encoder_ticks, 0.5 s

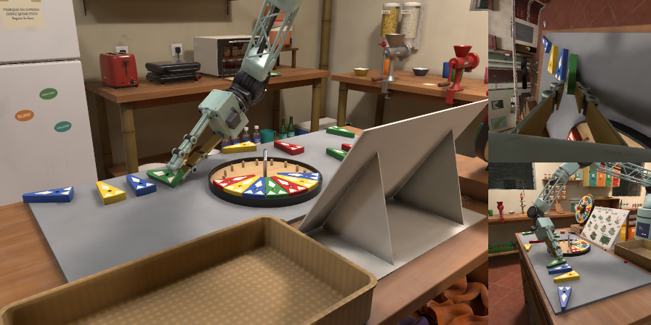R joints 8 72 71 55 72 -53, 927 143 54, -14 81 -57, 10 -56 -82, 29. Torso joints 249. Base. Camera 6 592 431, 76 -55 -34, -59 -81 -1
2137,2867,2852,2675,2869,1444,29,249,0,0,2048

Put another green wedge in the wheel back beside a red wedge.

2143,2868,2845,2667,2876,1449,29,249,0,0,2048
